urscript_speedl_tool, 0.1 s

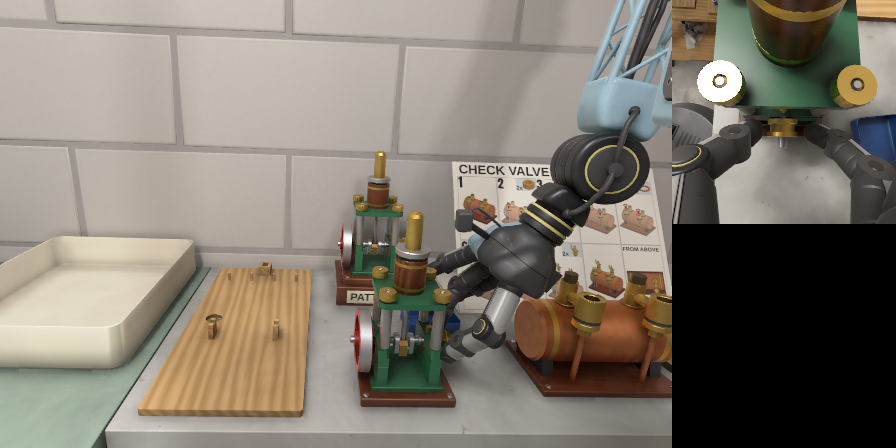R 168 300 492, -53 85 2, 0 -2 100, 41, tips 0 -34 176, 30 125 157, 0 31 178, -30 121 160. Base. Camera 376, 1 29 96, 100 -4 0

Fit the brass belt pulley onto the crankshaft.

speedl(in_tool([0.061, 0.000, -0.114, 0.00, 0.00, 0.00]), a=5)
rq_move(187)
set_thumb([0.000, 0.000, 0.000])
set_index([0.000, 0.000, 0.000])
set_middle([0.000, 0.000, 0.000])
set_ring([0.000, 0.000, 0.000])
set_base([0.000, 0.000, 0.00])
